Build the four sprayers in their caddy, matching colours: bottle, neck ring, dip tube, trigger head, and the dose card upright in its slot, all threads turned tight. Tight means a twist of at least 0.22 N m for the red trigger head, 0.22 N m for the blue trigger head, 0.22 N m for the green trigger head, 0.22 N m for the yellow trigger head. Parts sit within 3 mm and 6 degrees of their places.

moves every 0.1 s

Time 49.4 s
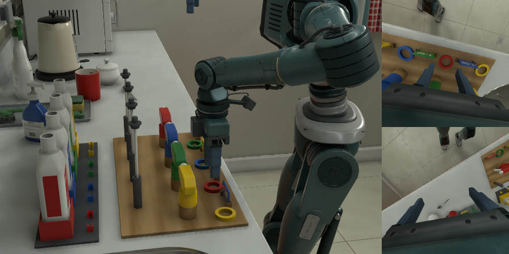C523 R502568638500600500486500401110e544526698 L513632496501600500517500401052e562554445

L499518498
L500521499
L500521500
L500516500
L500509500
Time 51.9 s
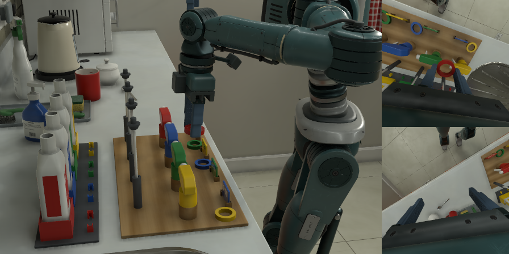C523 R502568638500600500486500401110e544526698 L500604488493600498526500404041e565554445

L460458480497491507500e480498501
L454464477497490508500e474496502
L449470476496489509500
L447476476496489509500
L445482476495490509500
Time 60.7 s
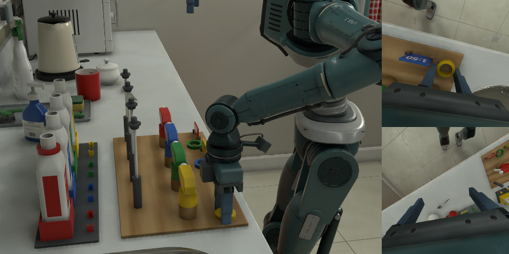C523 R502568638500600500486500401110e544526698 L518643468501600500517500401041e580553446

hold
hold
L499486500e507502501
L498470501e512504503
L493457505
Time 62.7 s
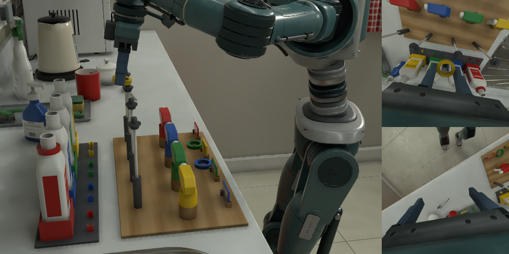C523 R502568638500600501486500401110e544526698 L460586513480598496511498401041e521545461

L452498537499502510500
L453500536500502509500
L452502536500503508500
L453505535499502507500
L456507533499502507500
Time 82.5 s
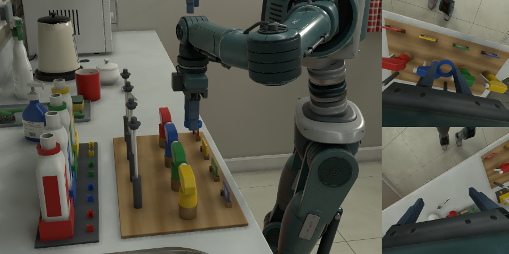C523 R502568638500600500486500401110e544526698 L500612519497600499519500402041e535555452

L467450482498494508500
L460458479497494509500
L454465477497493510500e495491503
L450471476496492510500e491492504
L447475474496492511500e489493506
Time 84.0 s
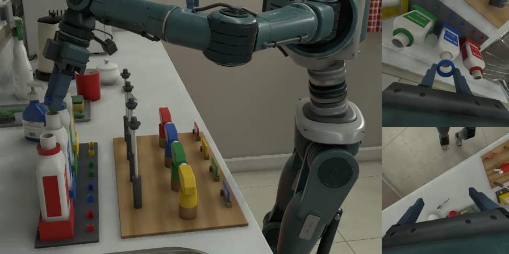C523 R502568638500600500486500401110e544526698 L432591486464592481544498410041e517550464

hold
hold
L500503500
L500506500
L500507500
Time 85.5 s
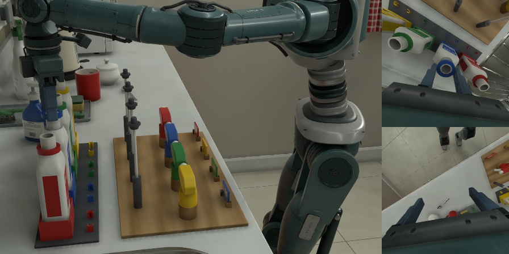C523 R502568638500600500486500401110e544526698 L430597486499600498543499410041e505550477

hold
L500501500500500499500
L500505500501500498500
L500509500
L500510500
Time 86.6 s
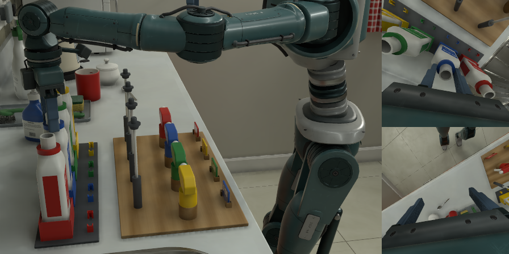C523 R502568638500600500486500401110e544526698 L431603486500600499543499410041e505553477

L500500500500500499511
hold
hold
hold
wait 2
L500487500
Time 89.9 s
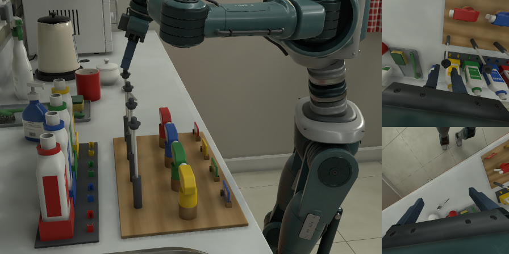C523 R502568638500600500486500401110e544526698 L459593560466594498505499400028e497549490

L500509500
L500506500
hold
hold
L500500500500500500495
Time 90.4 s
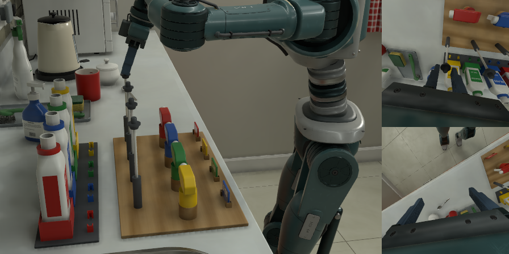C523 R502568638500600500486500401110e544526698 L459596560466594498505499400028e497550490

hold
hold
L500500500500500500495
hold
L500500500500500500495
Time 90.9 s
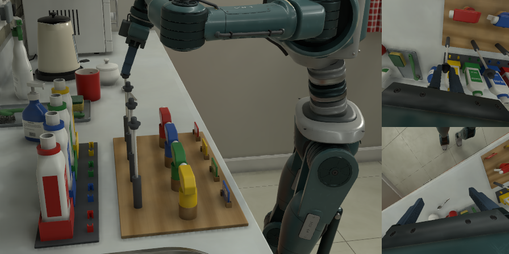C523 R502568638500600500486500401110e544526698 L459596560466594498505499400014e497550490

hold
L500500500500500500496
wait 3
L500500500500500500497
hold
hold
L500490500
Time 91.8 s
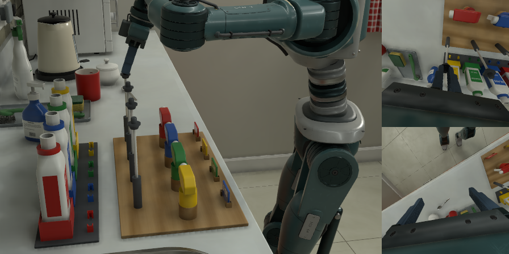C523 R502568638500600500486500401110e544526698 L459596560466594498505499400011e497550490

L500477500e500486502
L500462500e500477505
L500450500e501475505
L496443498
L491443495
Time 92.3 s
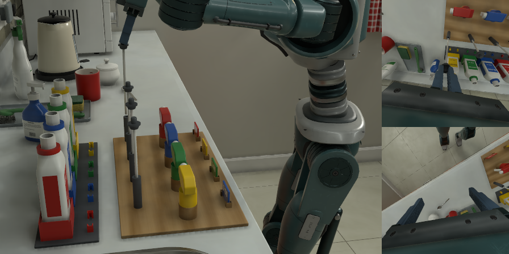C523 R502568638500600500486500401110e544526698 L458573560466594498505499400011e498539492

L481447489e505469506
L471453484499500500500e506469507
L461461480
L455468479500500499500
L450477477
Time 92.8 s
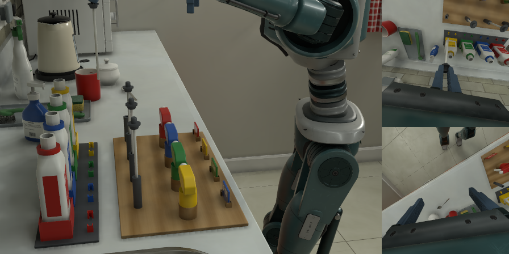C523 R502568638500600500486500401110e544526698 L440548551468595497506499400011e499526498

L450486478
L457492481
L469496487
L483499493
hold
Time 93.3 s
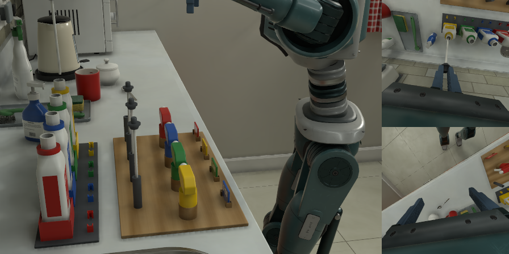C523 R502568638500600500486500401110e544526698 L421544542468595497506499400011e497523509

hold
hold
L499505500499499500500
L499511500
L499519501
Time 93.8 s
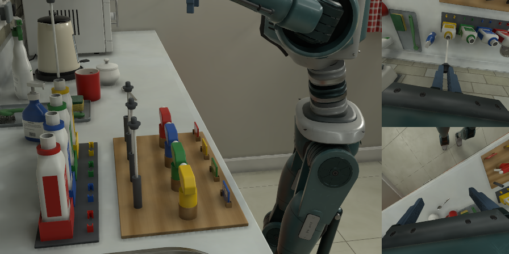C523 R502568638500600500486500401110e544526698 L421546542468594496506498400011e497524509

L499528500
L500539500
L500550500
L500553500
L500554500
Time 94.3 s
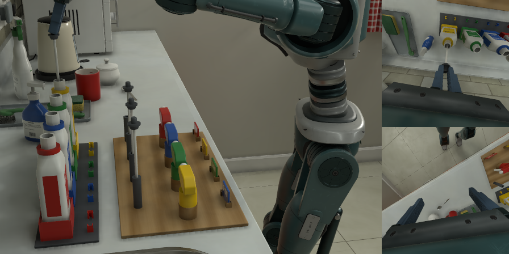C523 R502568638500600500486500401110e544526698 L421569542468594496506498400011e495536500

L500549500
L500544500
L500532500
L500521500
L500513500
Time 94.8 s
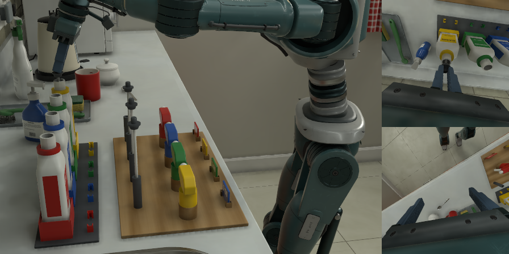C523 R502568638500600500486500401110e544526698 L421590542467594496506498400011e495546496

L500510500
L500506500
L500504500
hold
hold
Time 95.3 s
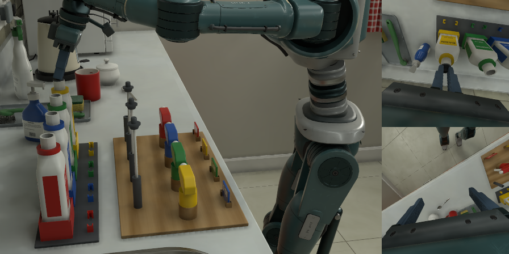C523 R502568638500600500486500401110e544526698 L421594542468595496506498400011e495547496

hold
L500500500500500500517
hold
hold
hold
hold
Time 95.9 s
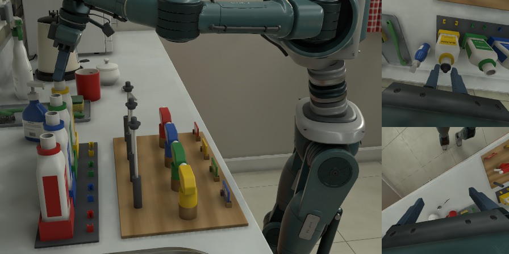C523 R502568638500600500486500401110e544526698 L421594542468595496506498400028e495547496

hold
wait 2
L500492500
L502485500
L510487498
L520493495500498500500
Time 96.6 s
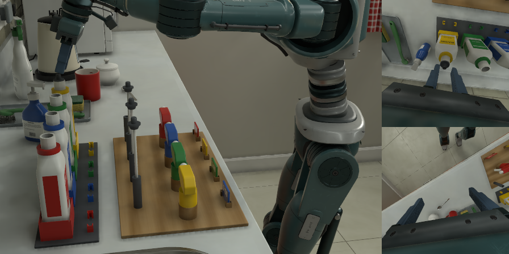C523 R502568638500600500486500401110e544526698 L424589542468594496506498400028e496546494

L532494492500495500500
L541493489500494501500
L548496488500493501500
L550500488501492500500
L549503488501492500500
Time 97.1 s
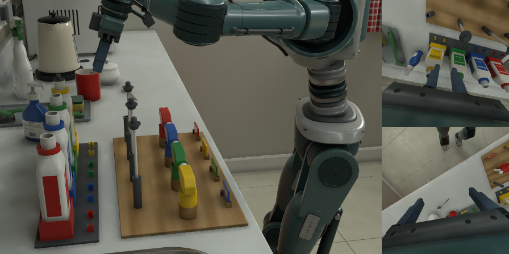C523 R502568638500600500486500401110e544526698 L448587536466594493519499402028e504545478

L546504490500493499500
L538504492500495499500e514497484
L527504495e511497488
L514503498e505502494
L504501499e501501499
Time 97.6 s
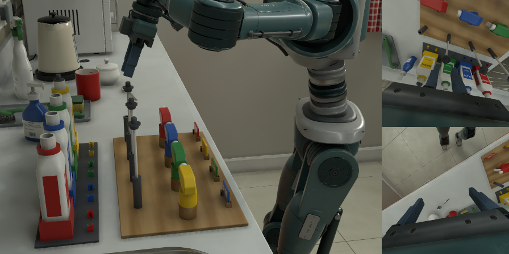C523 R502568638500600500486500401110e544526698 L463589533467594491525499403028e511545470

hold
hold
L501505502
L501511503
L501513502
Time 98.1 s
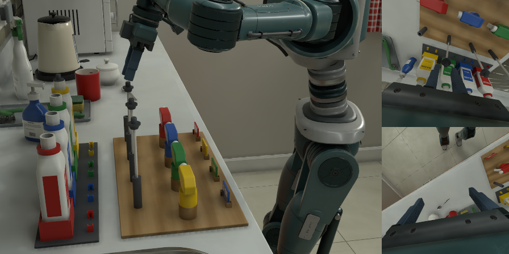C523 R502568638500600500486500401110e544526698 L464592534467594491525499403028e511546470

L500513501
L500510500
L500506500
hold
hold
L500500500500500500495
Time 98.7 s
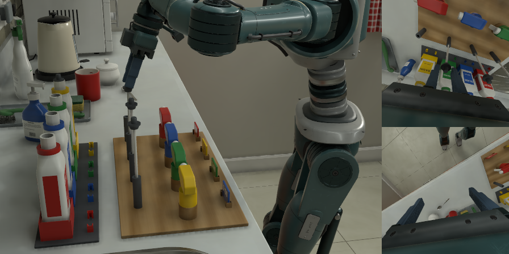C523 R502568638500600500486500401110e544526698 L464595534467594491525499403028e511548470

hold
hold
L500500500500500500495
hold
L500500500500500500495
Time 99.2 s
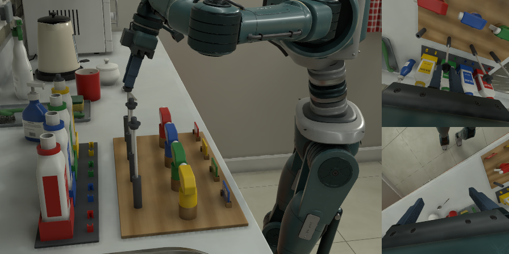C523 R502568638500600500486500401110e544526698 L464595534467594491525499403018e511548470

hold
L500500500500500500496
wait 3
L500500500500500500497
hold
hold
L500490500
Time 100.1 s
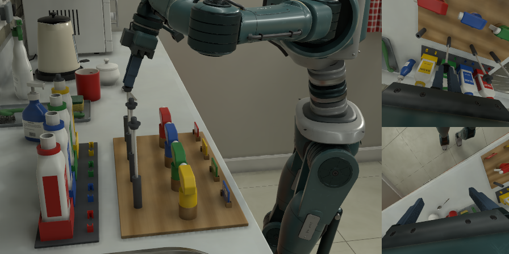C523 R502568638500600500486500401110e544526698 L464595534467594491525499403011e511548470

L500477500
L500462501
L500450500
L496444498
L490443495
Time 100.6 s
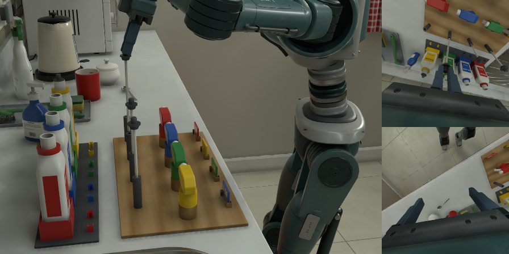C523 R502568638500600500486500401110e544526698 L463573533467594491525499403011e510540472

L480449490e498477510
L469453485e501471510
L460461480500500500500e498478512
L455468477501500500500e494486515
L450478474e490490519
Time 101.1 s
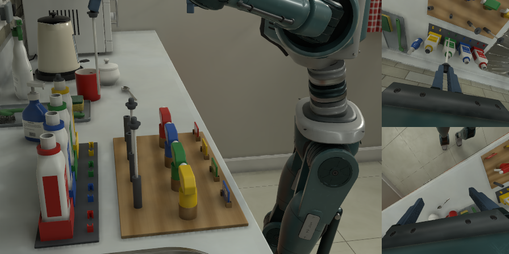C523 R502568638500600500486500401110e544526698 L445549524468594492525500403011e509528479

L449485474
L458491479
L470496485500500501500
L484499491
hold
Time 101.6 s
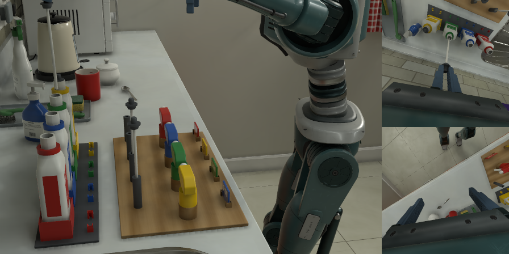C523 R502568638500600500486500401110e544526698 L426544514468595492525500403011e504525489

hold
L499501500
hold
hold
L500504500
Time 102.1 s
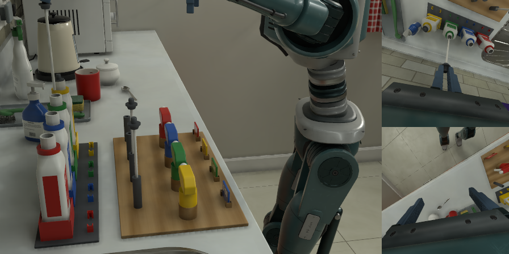C523 R502568638500600500486500401110e544526698 L425544514468594492525500403011e503525489

L500510500
L500519499
L500528499
L500540500
L500549500
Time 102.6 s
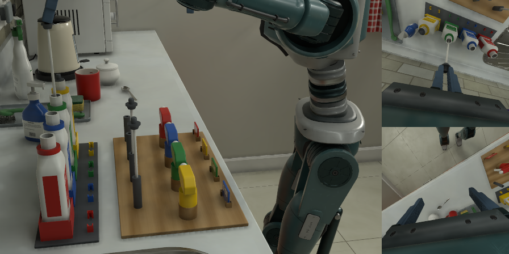C523 R502568638500600500486500401110e544526698 L426557514468594492525500403011e504531484

L500554500
L500554500
L500550500
L500543500
L500532500
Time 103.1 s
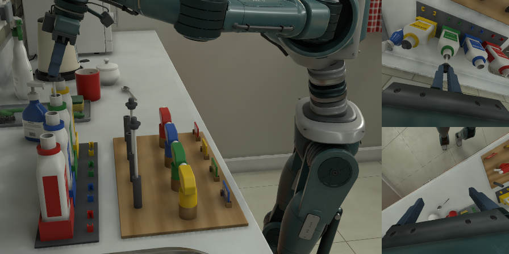C523 R502568638500600500486500401110e544526698 L426585514468594492525500403011e505544478

L500521500
L500514500
L500509500
L500505500
L500504500
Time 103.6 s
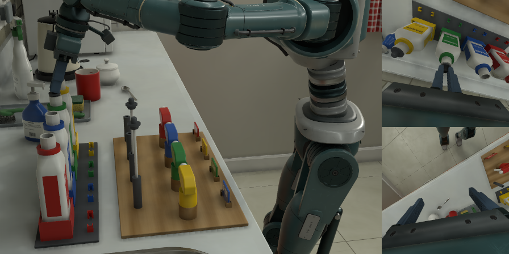C523 R502568638500600500486500401110e544526698 L426593514468594492525500403011e505547477

L500503500
hold
hold
L500500500500500500517
hold
